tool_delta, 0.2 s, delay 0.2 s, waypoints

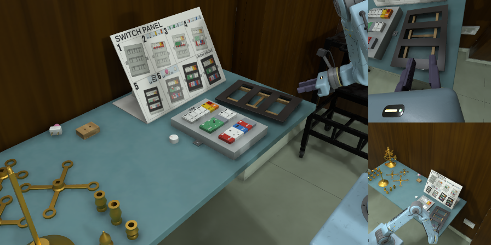R 404 571 1051, -82 45 34, 39 1 92, 30. Camera 1475, 0 57 82, 100 0 0

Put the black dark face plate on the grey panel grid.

R483522489482504509500
